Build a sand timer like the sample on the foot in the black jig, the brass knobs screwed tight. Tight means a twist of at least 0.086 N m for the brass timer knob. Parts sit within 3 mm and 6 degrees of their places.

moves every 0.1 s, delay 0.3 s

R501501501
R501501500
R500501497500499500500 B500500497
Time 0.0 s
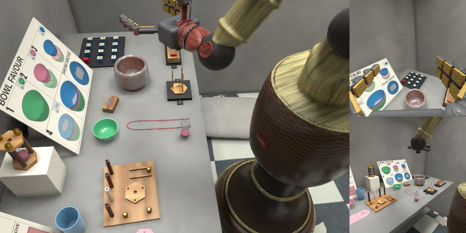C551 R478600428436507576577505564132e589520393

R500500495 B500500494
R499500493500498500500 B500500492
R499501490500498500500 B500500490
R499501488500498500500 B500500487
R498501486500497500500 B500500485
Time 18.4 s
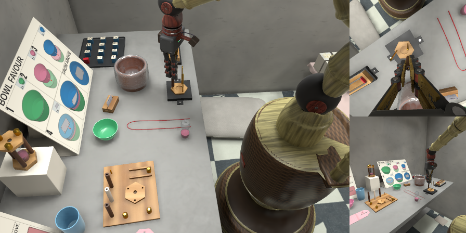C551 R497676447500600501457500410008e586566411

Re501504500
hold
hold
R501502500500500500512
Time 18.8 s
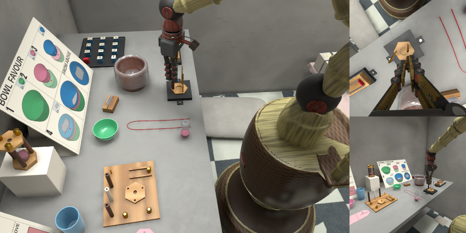C551 R497677447500600501457500410008e585567411

hold
hold
hold
hold
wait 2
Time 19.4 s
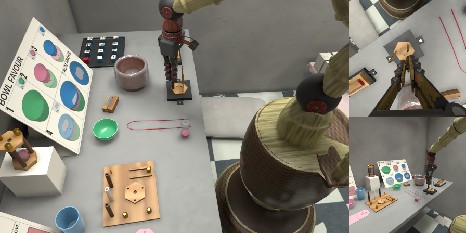C551 R497677447500600501457501410010e585567411

hold
R501498499
R501487499
R501474499500500500504
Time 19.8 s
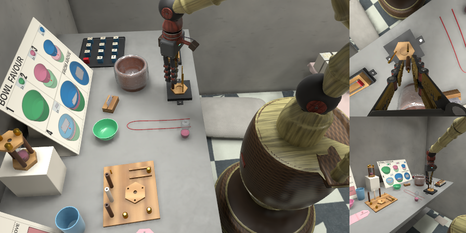C551 R497678447500600501457501410020e585567411

R499464495500499502500
R496464488501497504500
R490477474502493508500
R485493462503490511500
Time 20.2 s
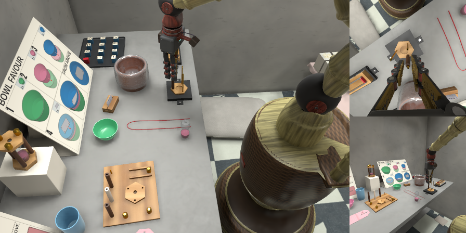C551 R497670447500600501457500410020e589565409

R483500456503489513500
R482501454503488513500
R482501453502488512500
R482500452501488510500
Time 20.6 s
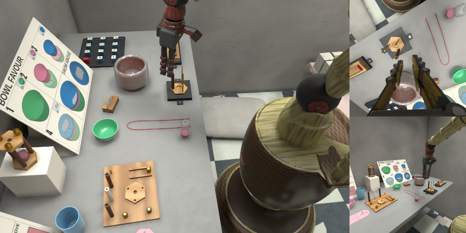C551 R492661434486599504468499405024e598563404

R482501451500488508500
R481501451500488505500
R481502451500488503500
R481501451499489502500
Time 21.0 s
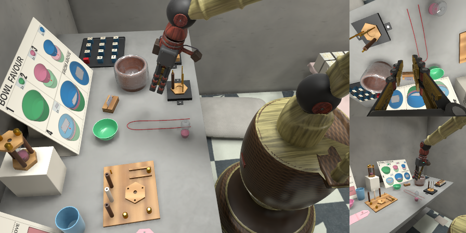C551 R484661416471596504483499401024e602563402

R483502451499489501500
R482503451499489501500
R482506452499489501500
R482507452499489501500
